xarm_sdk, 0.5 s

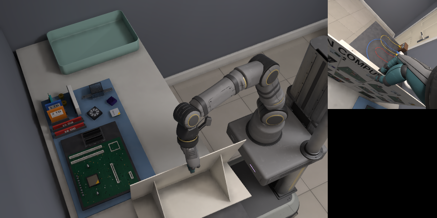R 461 98 287, -2 -27 -96, 19 94 -27, 0, tips 13 32 104, 20 41 105, 6 44 104. Base. Camera 760 590 1398, -23 -54 -81, -91 42 -2
arm.set_servo_cartesian([460.9, 98.3, 287.5, -164.5, 2.1, 168.9])
arm.set_gripper_position(0)
arm.move_thumb(12.6, 32.1, 104.2)
arm.move_index(20.3, 41.0, 105.1)
arm.move_middle(5.9, 43.8, 104.2)
base.move(0.0, 0.0, 0.0)

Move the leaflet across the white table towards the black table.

arm.set_servo_cartesian([459.6, 152.3, 263.5, -153.1, 4.5, 170.3])
arm.move_thumb(16.9, 53.2, 94.7)
arm.move_index(18.7, 36.1, 103.1)
arm.move_middle(4.3, 35.4, 99.7)
base.move(0.1, 0.0, 0.0)
